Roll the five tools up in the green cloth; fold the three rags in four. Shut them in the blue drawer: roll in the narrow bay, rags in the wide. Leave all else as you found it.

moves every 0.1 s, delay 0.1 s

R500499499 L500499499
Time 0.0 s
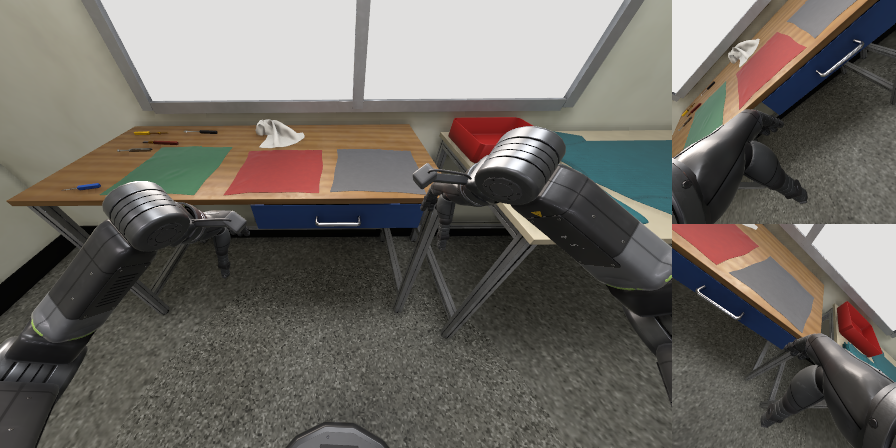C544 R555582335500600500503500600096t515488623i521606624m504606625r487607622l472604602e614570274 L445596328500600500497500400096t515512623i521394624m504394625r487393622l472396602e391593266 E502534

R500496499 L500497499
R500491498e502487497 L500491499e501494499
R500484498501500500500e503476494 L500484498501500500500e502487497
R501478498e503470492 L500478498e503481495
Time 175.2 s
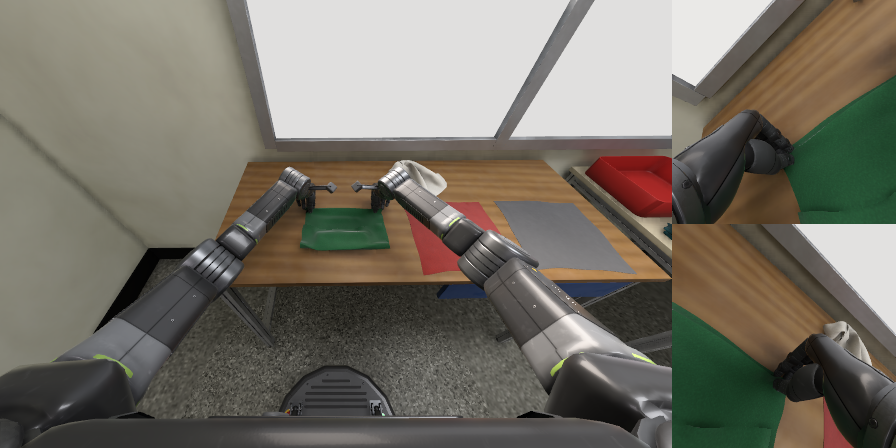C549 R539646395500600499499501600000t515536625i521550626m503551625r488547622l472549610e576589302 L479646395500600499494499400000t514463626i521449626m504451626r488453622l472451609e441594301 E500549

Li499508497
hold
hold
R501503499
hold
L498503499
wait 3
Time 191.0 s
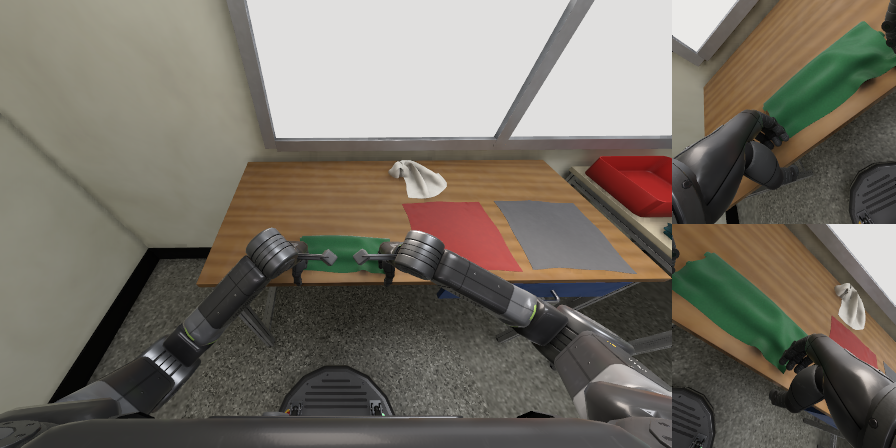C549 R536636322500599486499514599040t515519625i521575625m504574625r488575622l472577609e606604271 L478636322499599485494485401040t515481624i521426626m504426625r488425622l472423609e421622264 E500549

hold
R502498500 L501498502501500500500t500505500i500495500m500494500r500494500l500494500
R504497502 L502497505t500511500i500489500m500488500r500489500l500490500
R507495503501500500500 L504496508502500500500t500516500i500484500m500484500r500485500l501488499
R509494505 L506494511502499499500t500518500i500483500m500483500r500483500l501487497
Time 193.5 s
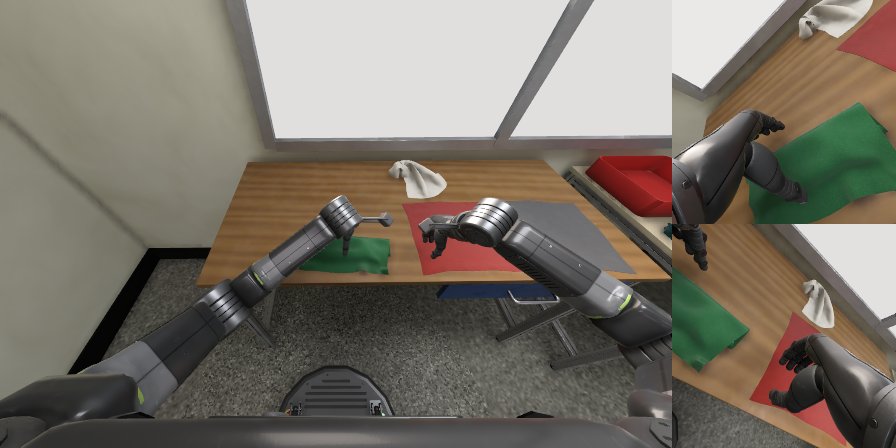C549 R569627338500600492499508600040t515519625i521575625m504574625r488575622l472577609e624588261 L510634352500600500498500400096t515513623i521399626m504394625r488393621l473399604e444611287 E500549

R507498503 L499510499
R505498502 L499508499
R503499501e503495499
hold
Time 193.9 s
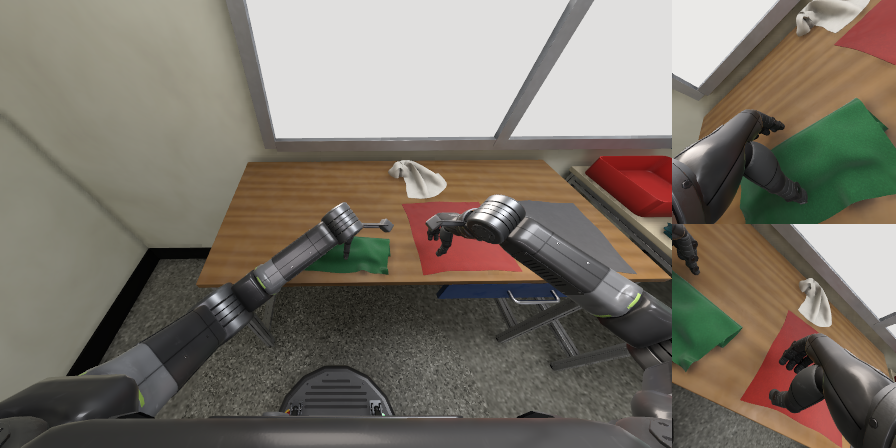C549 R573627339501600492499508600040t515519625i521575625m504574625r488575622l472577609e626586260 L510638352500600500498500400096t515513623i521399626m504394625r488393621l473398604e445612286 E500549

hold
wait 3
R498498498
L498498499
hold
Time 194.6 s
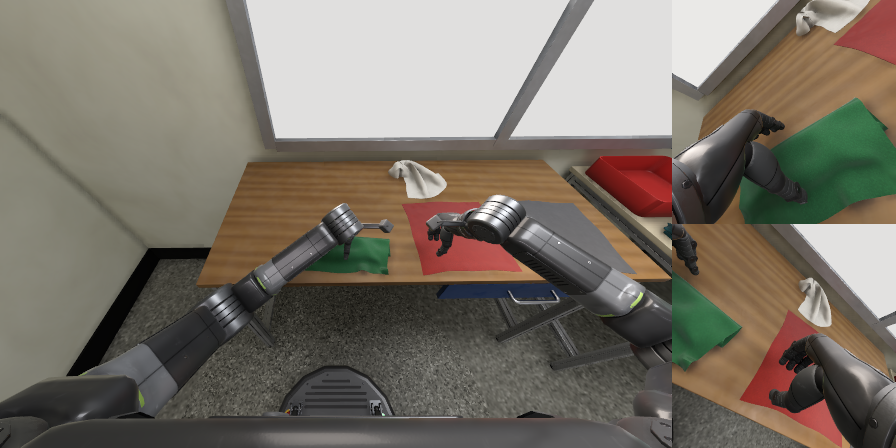C549 R573627339500600492499508600040t515519625i521575625m504574625r488575622l472577609e626586260 L510638352500600500497500400096t515513623i521399626m504394625r488393621l472398604e445612286 E500549

L499499499
hold
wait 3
L499501499
L499504499
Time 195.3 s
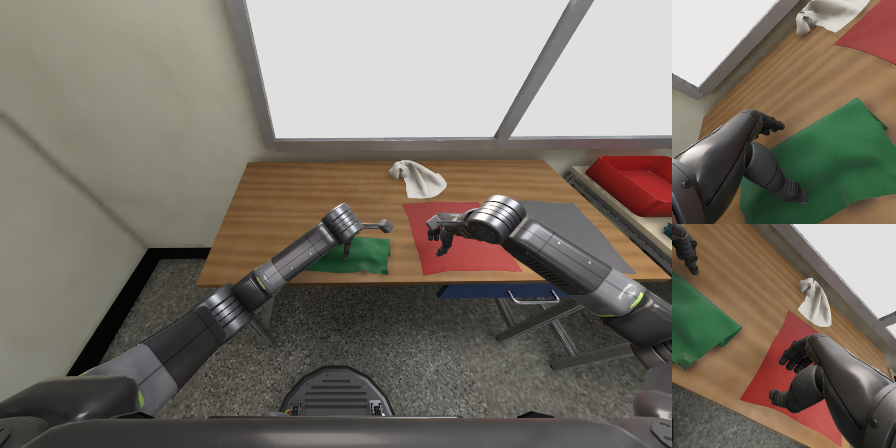C549 R573627339500600492499508600040t515519625i521575625m504574625r488575622l472577609e626586260 L510638352500600500497500400096t515513623i521399626m504394625r488393621l472398603e445612286 E500549

L499508499
L499510500
L499511500
L499510499
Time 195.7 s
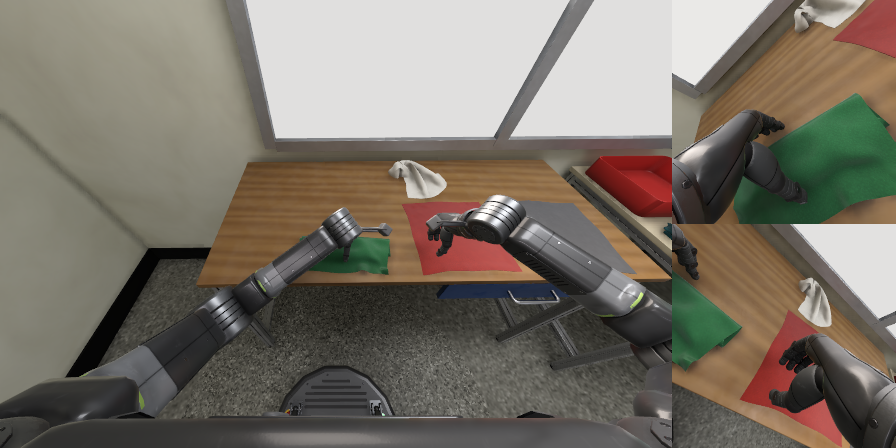C549 R573627339500600492499508600040t515519625i521575625m504574625r488575622l472577609e626586260 L510643352500600500498500400096t515513623i521399626m504394625r488393621l472398603e445613284 E500549

L499508499
L500506499
hold
hold
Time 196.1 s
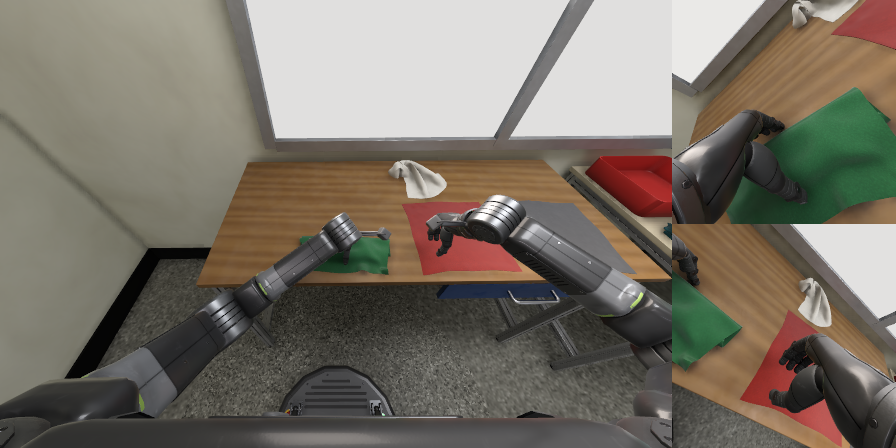C549 R573627339500600492499508600040t515519625i521575625m504574625r488575622l472577609e626586260 L510646352500600500497500400096t515513623i521399626m504394625r488393621l472397603e445614283 E500549

hold
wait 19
Li500496499
hold
hold
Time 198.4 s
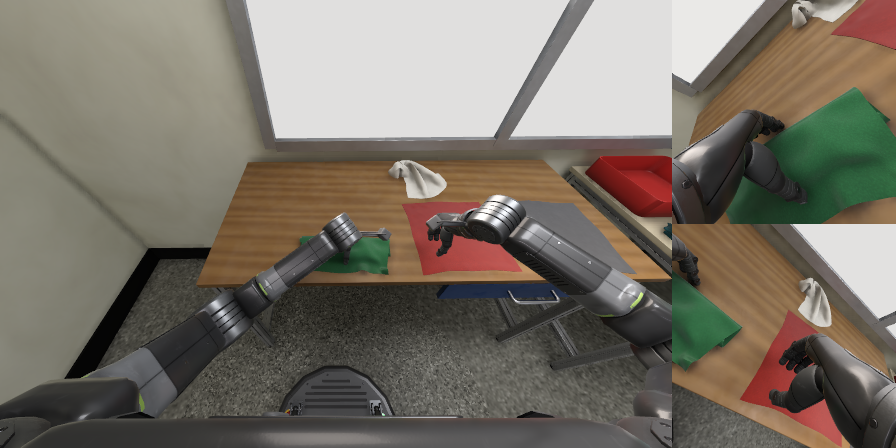C549 R573627339500600492499508600040t515519625i521575625m504574625r488575622l472577609e626586260 L510646352500600500498500400096t515513623i521396625m504394625r488393621l472397603e445614283 E500549

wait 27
Lt500497501i500503501m500501500r500502500l500501501
L499499500t500489502i500508501m500505500r500506500l500504502
Lr500506500
L499499501i500505500m500505500r500506500l500502501
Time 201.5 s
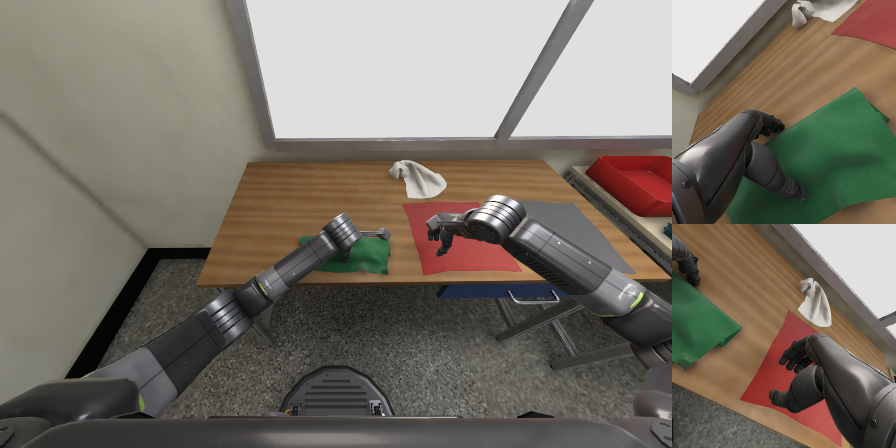C549 R573627339500600492499508600040t515519625i521575625m504574625r488575622l472577609e626586260 L510646352500600500498500400092t515506624i521401626m504397625r488397621l472400604e445614283 E500549

L499499501t500496500i500505500m500505500r500506500
L499499501t500496500i500505500m500505500r500506500
L499499501i500505500m500505500r500506500
L498499501t500496500i500505500m500505500r500506500
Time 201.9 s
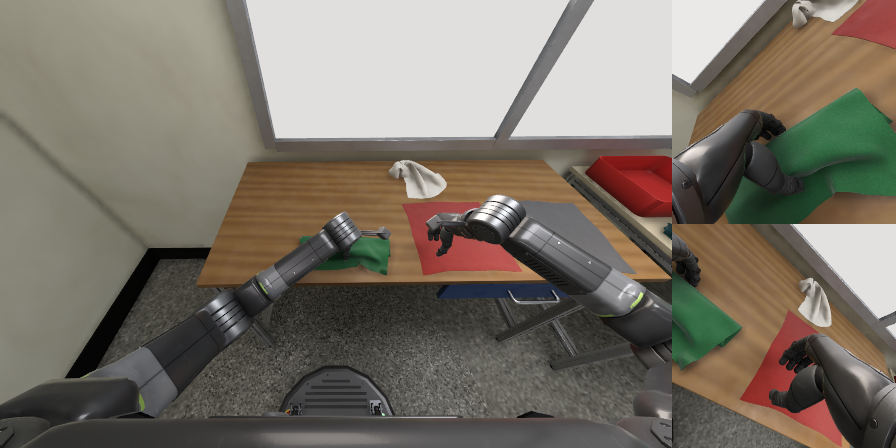C549 R573627339500600492499508600040t515519625i521575625m504574625r488575622l472577609e626586260 L510646353500600500498500400080t515500625i521407625m504403625r488405621l472400605e445614284 E500549

Lt500496500i500505500m500505500r500506500
L499499500t500496500i500505500m500505500r500506500
Lt500496500i500505500m500505500r500506500
Lt500496500i500505500m500505500r500506500
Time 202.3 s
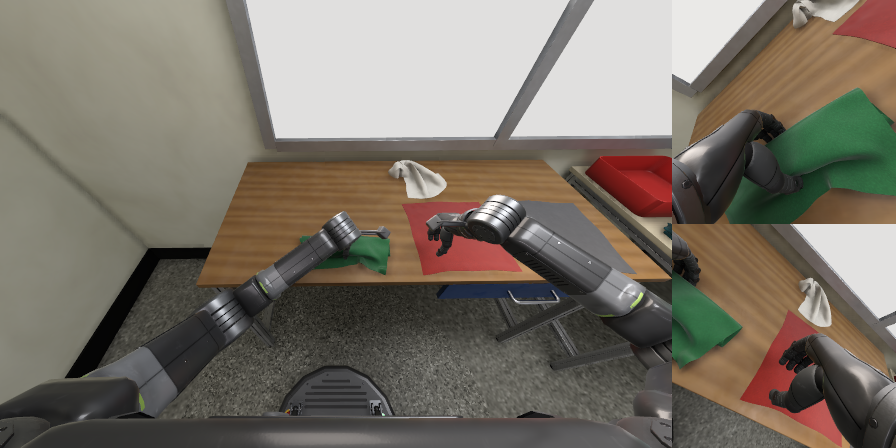C549 R573626339500600492499508600040t515519625i521575625m504574625r488575622l472577609e626586260 L510646353500600500498500400070t515496624i521413625m504409625r488412621l472400605e445614284 E500549

Lt500496500i500505500m500505500r500505500l500497499
Lt500495500i500505500m500505500r500505500
Li500505500m500505500r500505500
Li500505500m500505500r500505500
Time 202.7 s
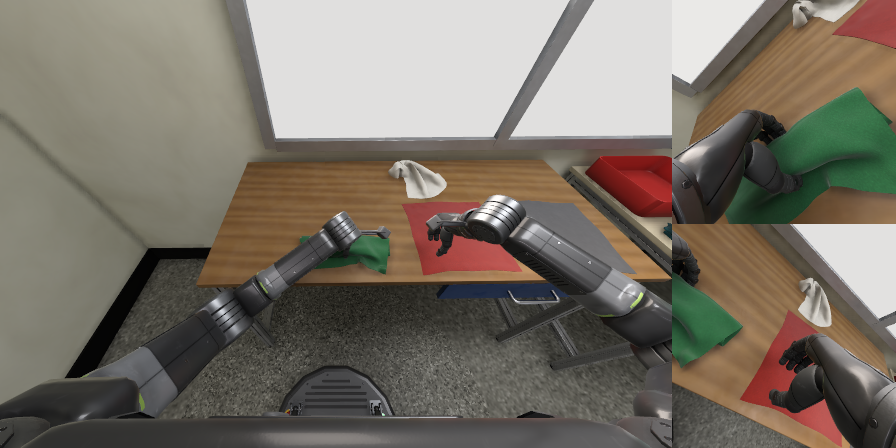C549 R573627339500600492499508600040t515519625i521575625m504574625r488575622l472577609e626586260 L510646353500600500498500400063t515495624i521418625m504415625r488417621l472399604e445614284 E500549

Lt499500500i500505500m500505500r500505500
Lm500505500r500505500
Lt500499500i500505500m500505500r500505500
Lt500498500i500505500m500505500r500505500
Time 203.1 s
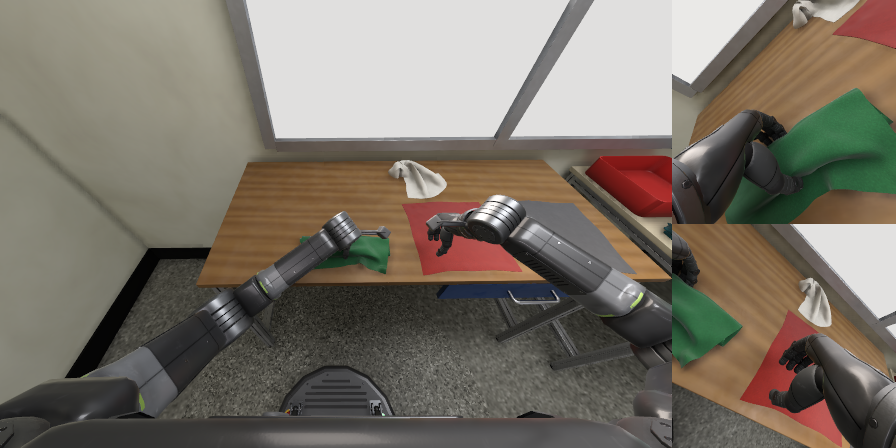C549 R573627339500600492499508600040t515519625i521575625m504574625r488575622l472577609e626586260 L510646353500600500497500400062t515498624i521421626m504420625r488421621l472399604e445614284 E500549

Lt500498500i500505500m500505500r500505500
Li500506500m500506500r500505500
Li500506500m500506500r500505500
Li500506499m500506499r500505500
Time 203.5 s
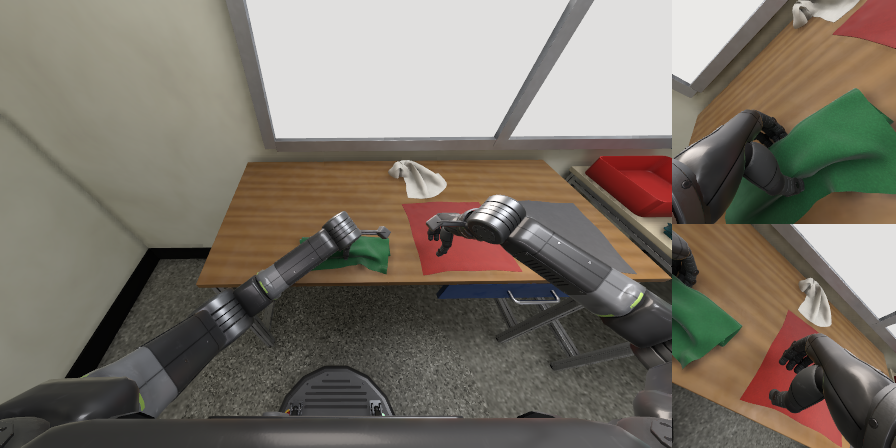C549 R573627339500600492499508600040t515519625i521575625m504574625r488575622l472577609e626586260 L510646353500600500498500400061t516500624i521424626m504424626r487424622l472399604e445614284 E500549

Lt499497500i500507499m500507499r500506500
hold
Li501501500m500506500r500506499
Lt499494501i500502500m500502499r500507499l500501500
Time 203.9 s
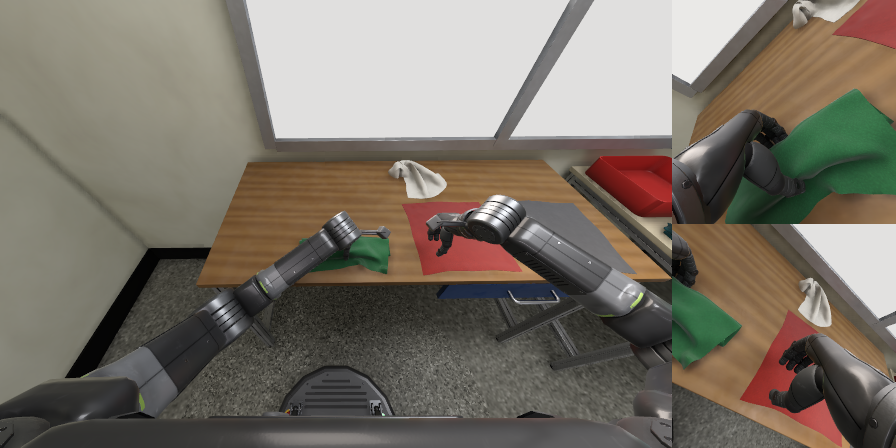C549 R573627339500600492499508600040t515519625i521575625m504574625r488575622l472577609e626586260 L510646353500600500497500400060t517502624i521427626m504427626r487427622l472399604e445614284 E500549

Lt499488501i500505499m500503498
Lt499482501i500509498m500505498r500503499l500502501
Lt499479500i500509498r500503499l500502501
Lt499480501l500502501
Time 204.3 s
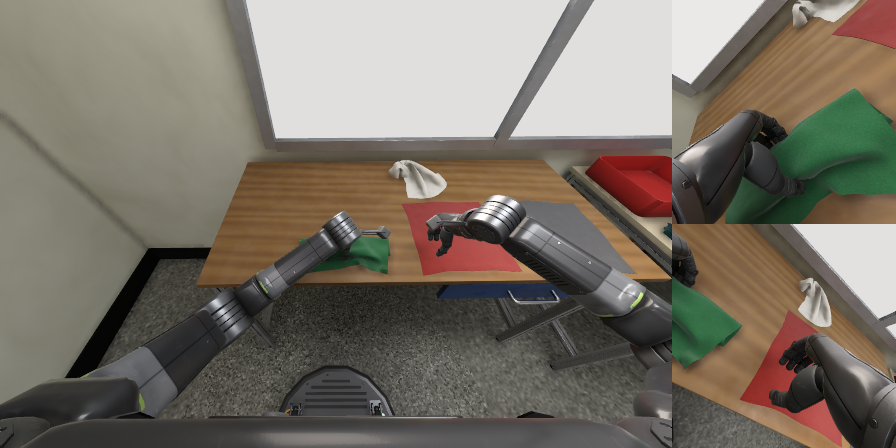C549 R573627339500600492499508600040t515519625i521575625m504574625r488575622l472577609e626586260 L510646353500600500497500400060t517502624i521428625m504428625r487428622l473403606e445614284 E500549

Lr501503499
hold
Lr500503499l500501500
Lr500502499
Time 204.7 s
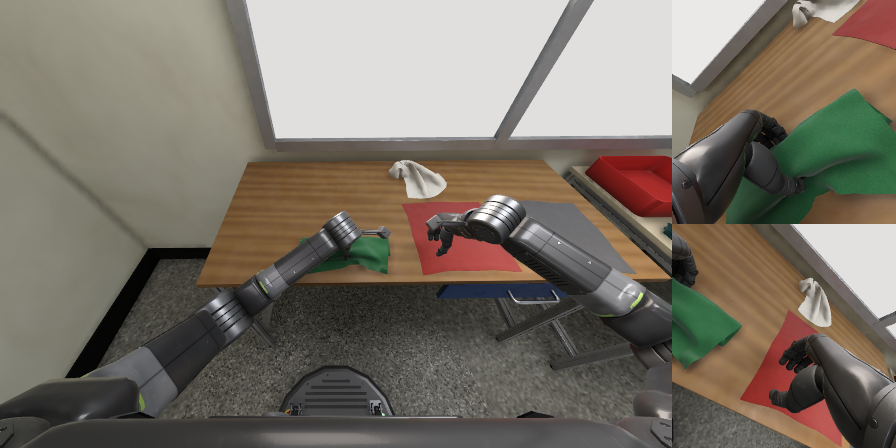C549 R573626339500600493499507600040t515519625i521575625m504574625r488575622l472577609e626586260 L510645353500600500497500400058t517501624i521428625m504428625r488427622l472405607e445614284 E500549

Ll500499500
Ll500507502
Lr500502500
Ll500506502
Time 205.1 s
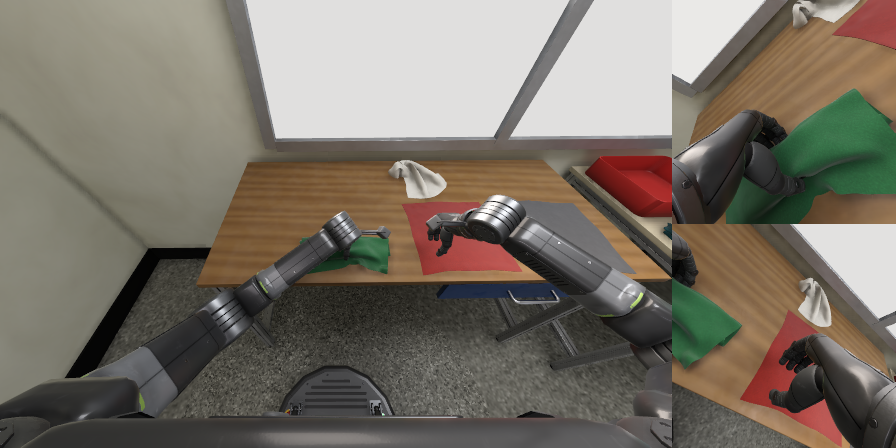C549 R573626339500600493499507600040t515519625i521575625m504574625r488575622l472577609e626586260 L510645353500600500498500400058t517501624i521428625m504428625r488426621l472409608e445614284 E500549

Ll500502501
Ll500501500
Ll501500500
Ll500499500
Ll500499500
hold
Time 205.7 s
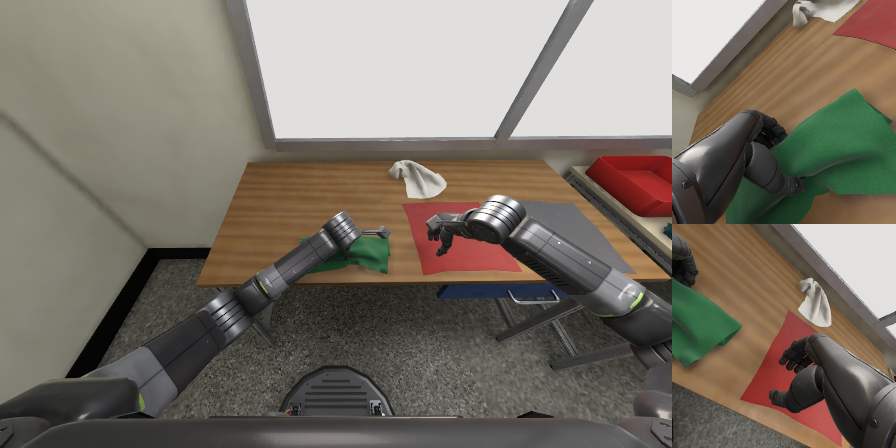C549 R573626339500600493499508600040t515519625i521575625m504574625r488575622l472577609e626586260 L510645353500600500498500400058t517501624i521428625m504428625r487426622l472412609e445614284 E500549

Ll500499500
hold
hold
Ll500499500
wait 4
Lt499483501i500507499
Lt499485501i500506499m500503499
Lt499487500i500505499r500502500
Lt499488500
Li500505499m500503499
Lt499489501
Lt499490501i500504500
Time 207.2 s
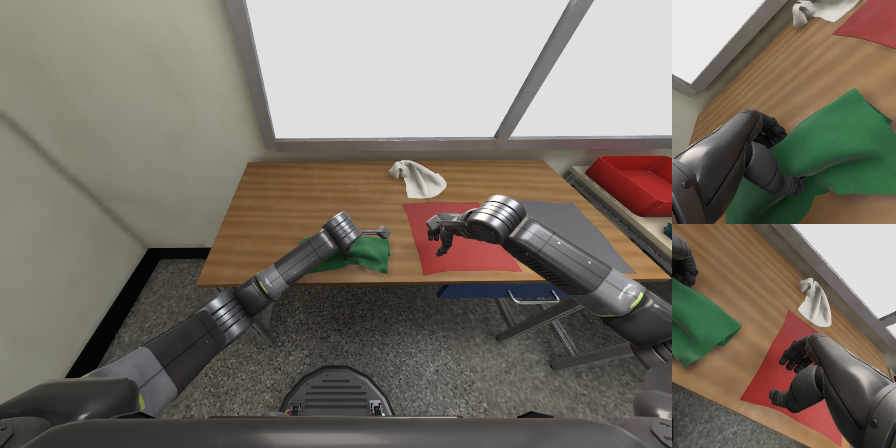C549 R573626339500600492499508600040t515519625i521575625m504574625r488575622l472577609e626586260 L510646353500600500498500400059t517501624i521427625m504428625r487425622l472411609e445614284 E500549

hold
Lm500502500
hold
Lt499490501
Lt499489501i500505499m500503499
L499498500t499488501
L499497500
L499495500t499487501i500505499
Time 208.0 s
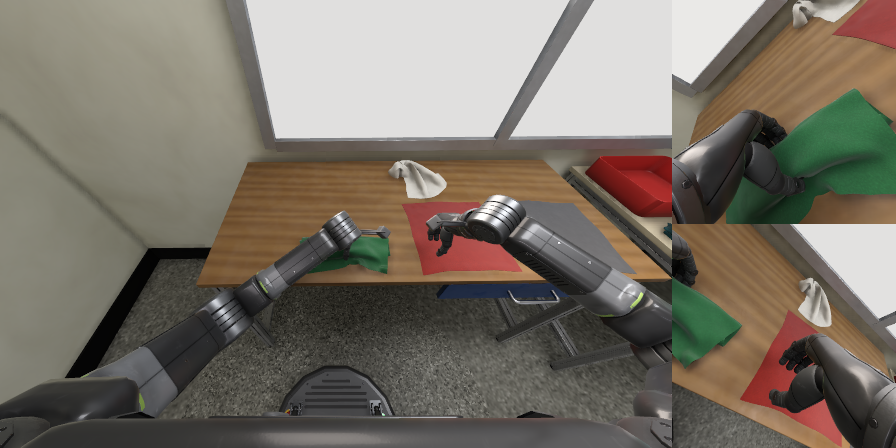C549 R573626339500600492499508600040t515519625i521575625m504574625r488575622l472577609e626586260 L510645353500600500498500400059t517501624i521427626m504427626r487425622l472411609e445614284 E500549

L499492500
L499490500
L500489501e500495507
L500488503499500500500
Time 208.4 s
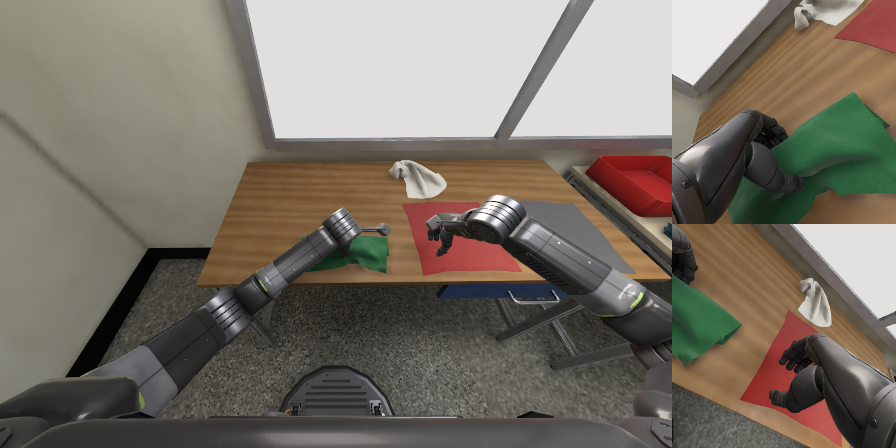C549 R573626339500600492499508600040t515519625i521575625m504574625r488575622l472577609e626586260 L510643354500600500497500400051t516495625i521430625m504428625r487426622l472411609e445613285 E500549

L499488506t499494500i500503500m500503500r500502499
L499489508t500495500i500504500m500504500
L499490509t500494499i500505500m500505500r500501500
L499491509t500498499i500500501m500501500r500501500l501500500
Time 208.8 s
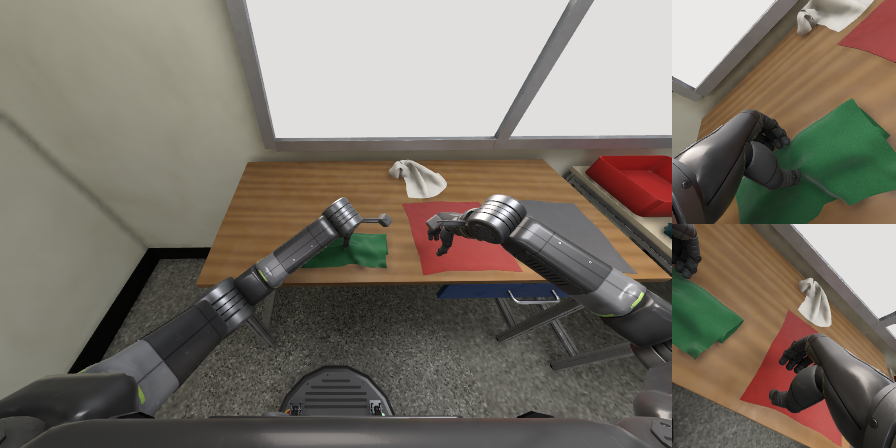C549 R573626339500600492499508600040t515519625i521575625m504574625r488575622l472577609e626586260 L510638357500600499498499400038t516487625i521434625m504433625r487429621l472411609e446610288 E500549

L499494505t499494499i500503500m500504500r500504500l500503500
Lt499494500i500504500m500504500r500505500
Lm500505500l500503500
L499499499t500495500i501504500m500505500r500504500l500503500
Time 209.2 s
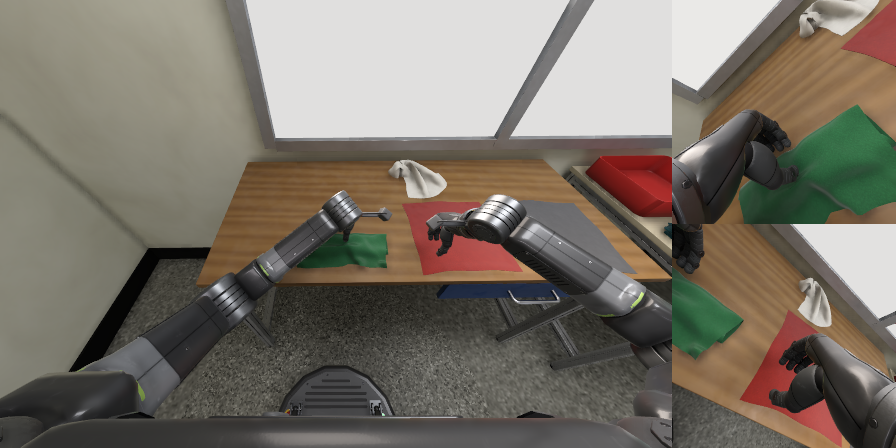C549 R573626339500600492499508600040t515519625i521575625m504574625r488575622l472577609e626586260 L510636359500600499497499400026t515479624i520439625m504438625r488433621l473415610e447608290 E500549

Lt500495500i501504500m500505500r500504500l500504500
Lt500495500i500504500m500505500r500504500
Lt500495500i500504500m500505500r500504500l500503500
Lt500495500i500504500m500505500r500504500l500503500
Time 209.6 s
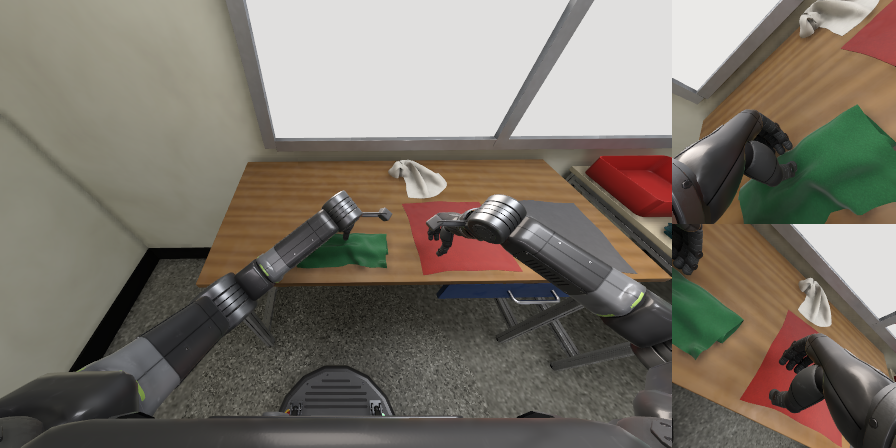C549 R573626339500600492499508600040t515519625i521575625m504574625r488575622l472577609e626586260 L510636359500600499497499400016t515474624i521443625m504443625r488437621l473419610e447608290 E500549

Lt500495500i500504500m500505500r500504500l500503500
Lt500495500i500505500m500504500r500504500l500503500
Lt500495500r500504500l500503500
Lt500495500r500505500l500503500
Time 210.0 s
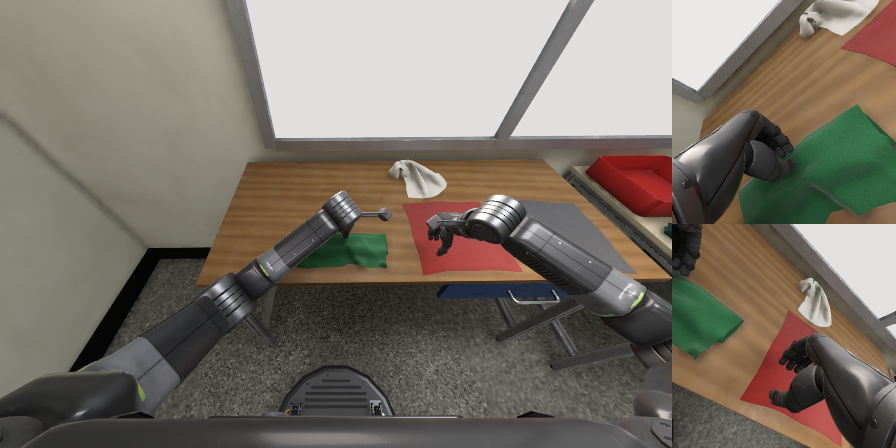C549 R573626339500600492499508600040t515519625i521575625m504574625r488575622l472577609e626586260 L510636359500600499497499400005t515468624i521448626m504449625r488442621l472423610e447608290 E500549

L498498499t500501500i500490500m500489500r500495500l500513500
L495497499t500507500i500484501m500488500r500488500l500506500
L490495498t500513500i500482501m500485500r500483500l500498499
L486493498t500516500i500481500m500486500r500482500l501488500
